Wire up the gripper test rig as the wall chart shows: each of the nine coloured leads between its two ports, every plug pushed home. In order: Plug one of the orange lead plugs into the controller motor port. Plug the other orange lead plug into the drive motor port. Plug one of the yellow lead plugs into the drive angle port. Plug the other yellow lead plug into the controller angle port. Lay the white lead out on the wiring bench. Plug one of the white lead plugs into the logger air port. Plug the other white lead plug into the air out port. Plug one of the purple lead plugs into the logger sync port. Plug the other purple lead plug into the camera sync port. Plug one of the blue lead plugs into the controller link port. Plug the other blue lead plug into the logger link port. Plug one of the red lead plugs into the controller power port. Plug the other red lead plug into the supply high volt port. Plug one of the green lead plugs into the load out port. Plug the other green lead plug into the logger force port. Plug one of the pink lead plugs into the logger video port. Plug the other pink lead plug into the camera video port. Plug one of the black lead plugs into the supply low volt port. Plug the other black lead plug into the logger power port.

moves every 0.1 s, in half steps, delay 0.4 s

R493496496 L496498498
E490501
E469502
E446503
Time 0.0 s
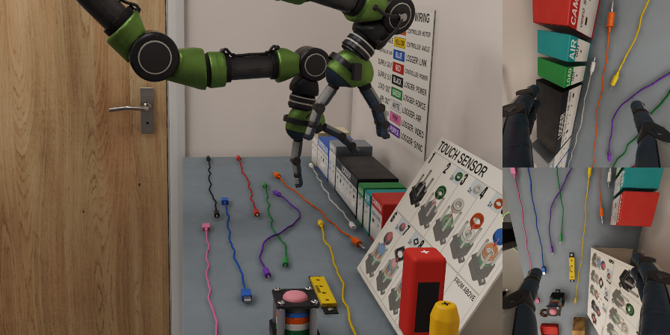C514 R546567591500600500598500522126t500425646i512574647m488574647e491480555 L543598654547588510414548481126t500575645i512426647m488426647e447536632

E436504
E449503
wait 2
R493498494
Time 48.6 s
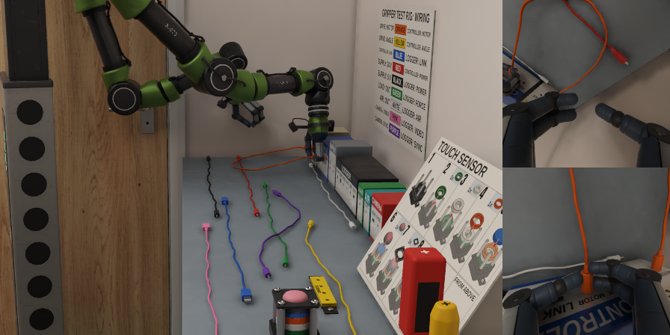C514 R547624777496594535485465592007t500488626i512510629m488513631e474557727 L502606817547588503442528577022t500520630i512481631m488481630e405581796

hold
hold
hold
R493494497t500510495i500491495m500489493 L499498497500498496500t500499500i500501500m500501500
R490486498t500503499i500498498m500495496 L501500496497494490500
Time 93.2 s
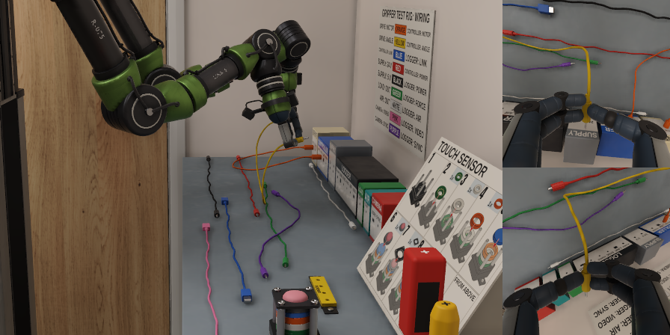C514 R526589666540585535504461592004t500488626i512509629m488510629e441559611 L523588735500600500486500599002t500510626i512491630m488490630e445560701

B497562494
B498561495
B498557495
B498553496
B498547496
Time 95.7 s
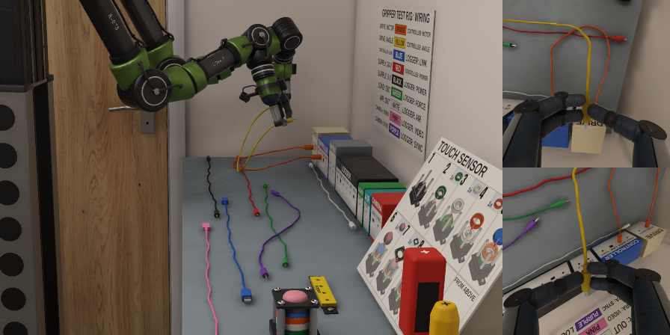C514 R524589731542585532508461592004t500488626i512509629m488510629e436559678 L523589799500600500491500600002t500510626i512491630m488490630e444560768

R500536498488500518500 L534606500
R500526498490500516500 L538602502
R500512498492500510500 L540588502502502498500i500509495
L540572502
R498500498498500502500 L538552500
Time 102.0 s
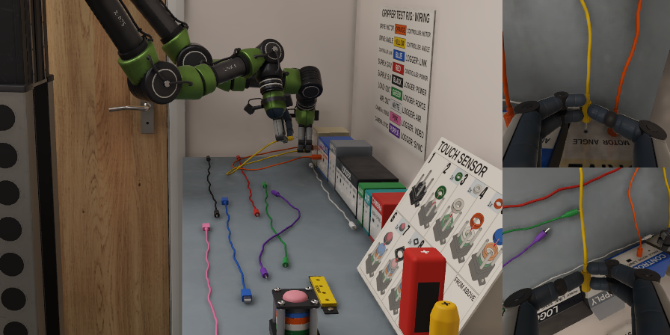C514 R524601731530593523512472595004t500488626i512509629m488510630e442555682 L541623801496600499496501600002t500510626i512491630m488490630e460550770

L516494500
L518494500
L518494500
L522494500
L524494502
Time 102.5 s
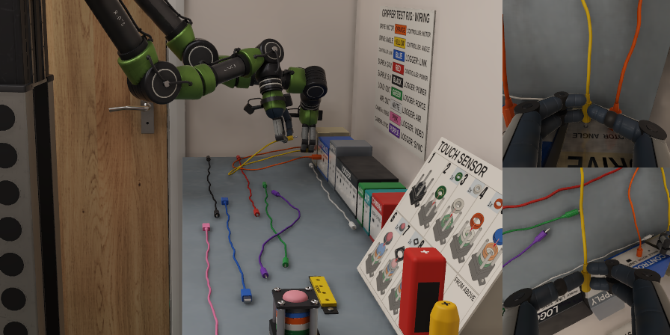C514 R524601731530593523512472595004t500488626i512509629m488510630e441555682 L543623801495600499496500600002t500510626i512492631m488490630e462548771

R500500498
L500498498500500498500
hold
hold
hold
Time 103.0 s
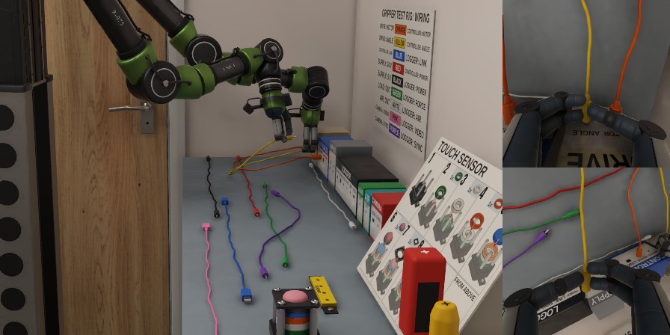C514 R523601731530593523512472595004t500488626i512509629m488510630e442555682 L544623801495600499496500600002t500510626i512491631m488490630e465545771

hold
R498498498
hold
L502496498
L502494500500502498500
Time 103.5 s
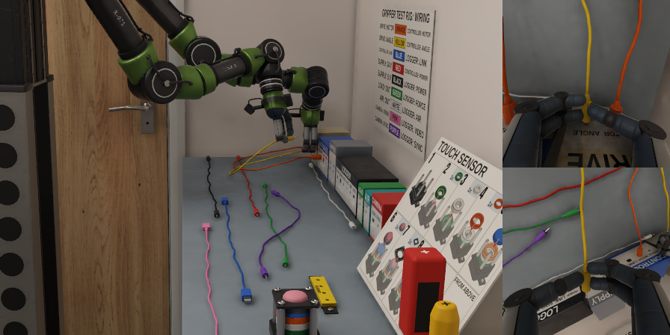C514 R524601731530593523512472595004t500488626i512509629m488510630e442555682 L544623801495600499496500600002t500510626i512491631m488490630e464547771

L500494500
L498492500
hold
L498492500500502498500
hold
hold
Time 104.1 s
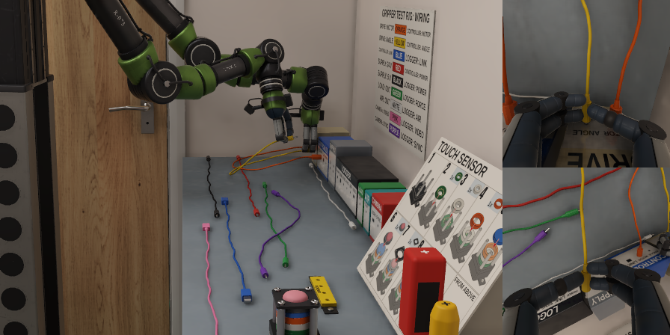C514 R524601731530593523512472595004t500488626i512509629m488510630e442555682 L544623801495600499496501600002t500510626i512491631m488490630e463548771

L498494498
hold
hold
hold
L500496498
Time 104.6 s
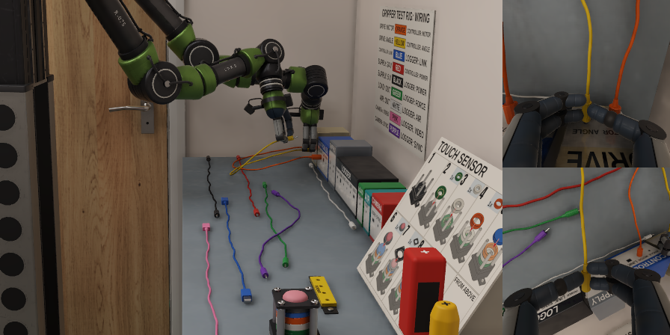C514 R524601731530593523512472595004t500489626i512509629m488510630e442555682 L543623801496600499497501600002t500510626i512492630m488490631e462548771

L504494498
L508494498
L512494500
L518494500
L522492500
L522492500
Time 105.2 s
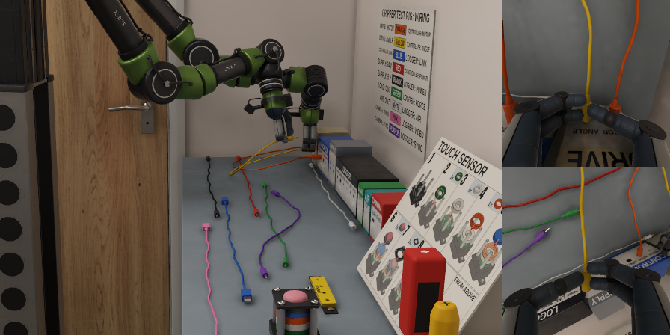C514 R524601731530593523512472595004t500489626i512509629m488510630e442555682 L543623801496600499497501600002t500510626i512492630m488490631e462548771

L522492500
hold
hold
hold
hold
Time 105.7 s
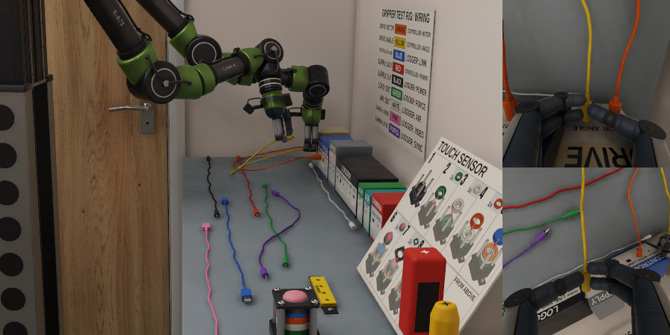C514 R524601731530593523512472595004t500489626i512509629m488510630e442555682 L545623802495600499497501600002t500510626i512491631m488490631e465545771

hold
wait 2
L508492500
L500494498
L496494498
L494494498
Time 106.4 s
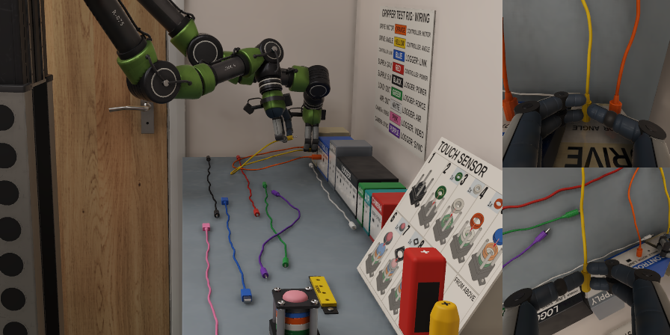C514 R524601731530593523512472595004t500489626i512509629m488510630e442555682 L545623801495600499497501600002t500510626i512491631m488490631e466545771

L494494498
hold
hold
hold
hold
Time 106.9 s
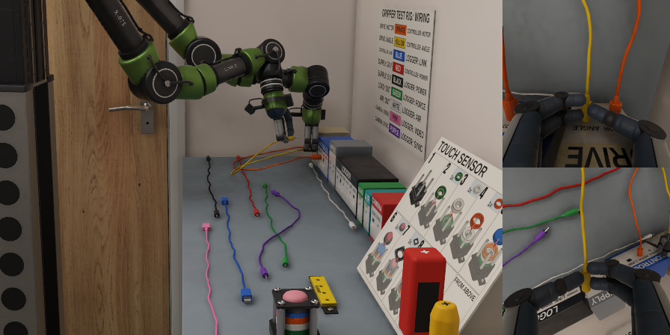C514 R524601731530593523513472595004t500489626i512509629m488510630e442555682 L545623801496600499497501600002t500510626i512491631m488490631e464547771

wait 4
R496498492504502496500 L492490498t500492495i500508495m500509495
R494500482508506494500 L488482498t500496498i500503498m500504498
R490504464512512490500 L476470496502500498500t500501500i500499500m500499500
R486506444516518488500 L460460492502500496500t500502500i500498500m500498500
R480510420520526488500 L436458482502498494500t500506501i500493501m500494500
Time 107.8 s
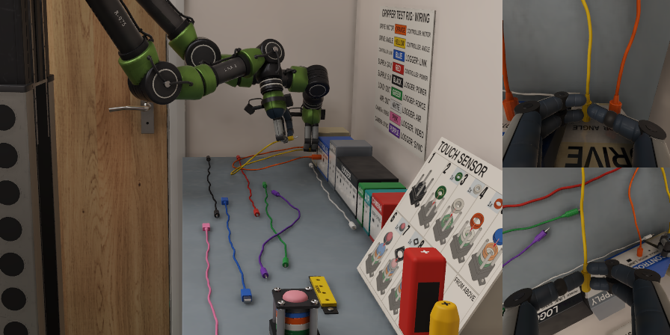C514 R524601731530593523512472595004t500489626i512509629m488510630e441556682 L545622801496600499497501600002t500510626i512492631m488490631e463547771

R480512400520534490500 L418458468500496494500t500505502i500493500
R478514384518540494500 L404464446500494494500t500504502i500495500
R478516376514542498500 L398472426500492496500
R478516382512540500500 L398480406500490498500t500502501
R480514396510536500500 L400484392500488498500t500501501
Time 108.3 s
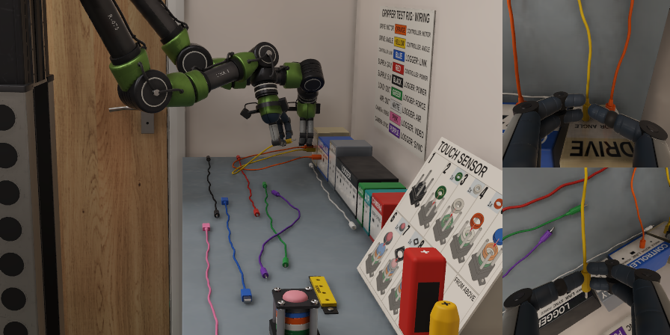C514 R523602724537589527519464591004t500489626i512509629m488510630e435561675 L540617801498600500497500600006t500512627i512490631m488488631e456553770

R484510422506530500500 L402488386498486496500
R488506446504522500500 L402488382496486490500
R494502470 L402490382494486484500
R496500484 L402490382492486476500
L400490384488486470500
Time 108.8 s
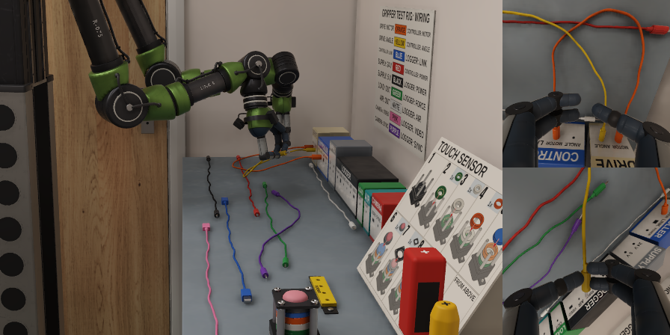C514 R519605699547585525543454578004t500489626i512509629m488510630e423567661 L519611784502600500491500600014t500516629i512485631m488485631e432566762

L400490384484486468500
L400490384478488468500
L400490384474488470500
L402490384470488474500
L404490386468490478500
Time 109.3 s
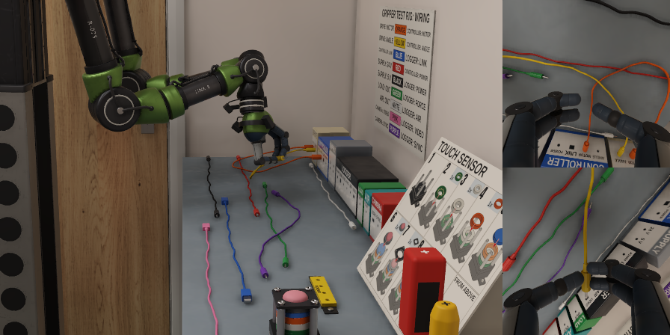C514 R518606694549584522548453574004t500489626i512509629m488510630e421568660 L502610764515599498482505598015t500516629i512485631m488485631e413570760

L410492394468492482500
L418492406470494488500
L436494426474494492500
L454496446480496496500
L474498468
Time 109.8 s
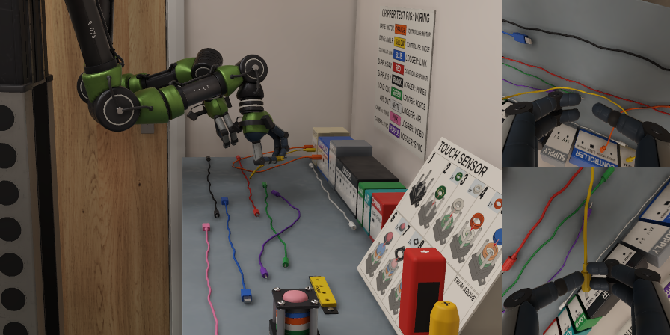C514 R518606694549584522548453574004t500489626i512509629m488510630e422568660 L484607741535592484477525594015t500516629i512485631m488485631e391569767

L486500484
hold
hold
hold
hold
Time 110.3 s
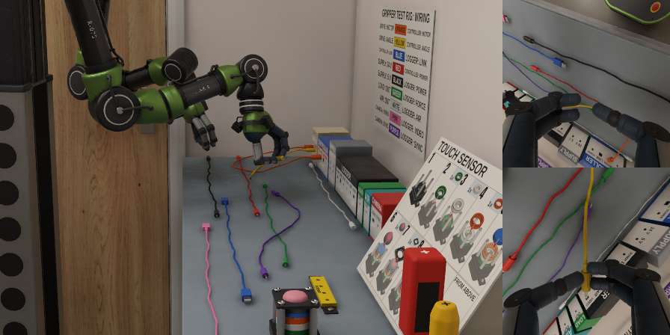C514 R518606694549584522548453574004t500489626i512509629m488510630e422568660 L472606726542586472476540588015t500516629i512485631m488485631e384567775

hold
hold
L498500500
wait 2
B500501504
B500504516
B500509533
B501514548
B501517559
L498500506 B501519566
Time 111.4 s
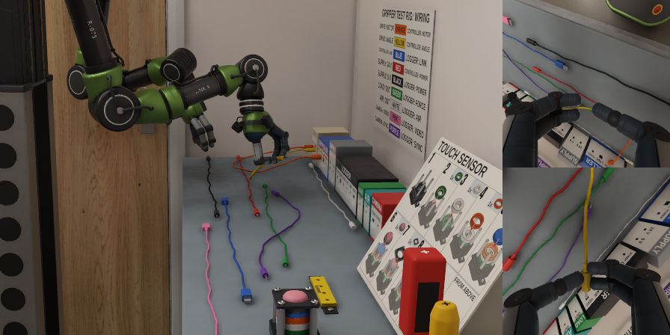C514 R518606695549584523547453574004t500489626i512509629m488510630e422568662 L471606727542586471475541588015t500516629i512485631m488485631e382567776

B501519568
B501518565
B501516557
B500513544
B500508528
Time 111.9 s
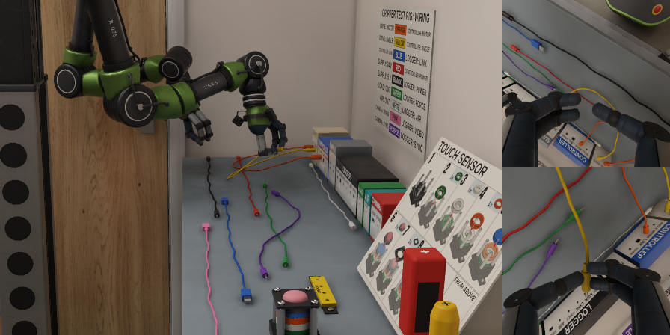C514 R518606727544584531534453581004t500489626i512509629m488510630e430568676 L466606749546586479460541582015t500516629i512485631m488485631e371567781

B500503513
B501502511
B502504516
B503505518
hold
